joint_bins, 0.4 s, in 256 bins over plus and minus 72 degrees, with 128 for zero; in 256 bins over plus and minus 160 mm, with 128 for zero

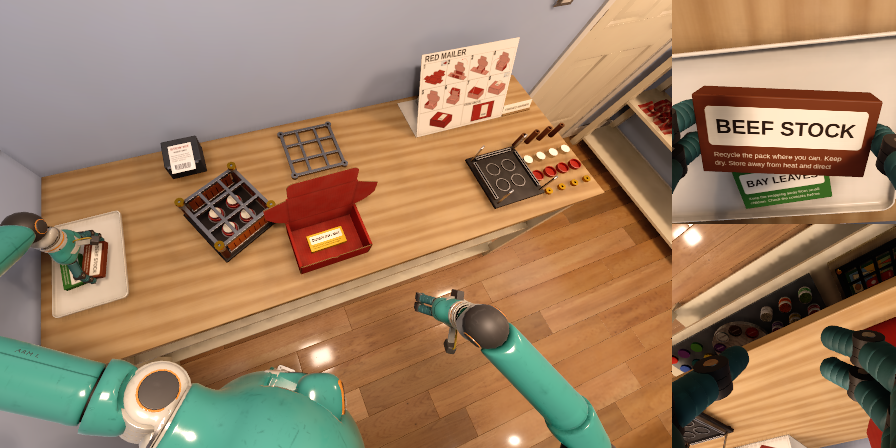R joints 76 75 -43 125 89 -93 -38, 423 -217 231, 31 8 -95, -26 97 0, 46, tips 0 -32 145, 12 32 147, -12 32 147. L joints 65 123 -101 88 122 -55 1, 194 698 76, 1 1 -100, -83 -55 -1, 104, tips 0 62 146, 12 -59 147, -12 -59 147. Torso joints 481. Base. Camera 191 20 974, 40 8 -91, 38 -92 8

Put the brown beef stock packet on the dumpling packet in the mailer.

128 128 128 128 128 128 128 93 128 128 128 128 128 128 128 128 128 136 140 147 148 115 108 143 180 128 128 128 128 128 128 128 128 128 129 128 128 128
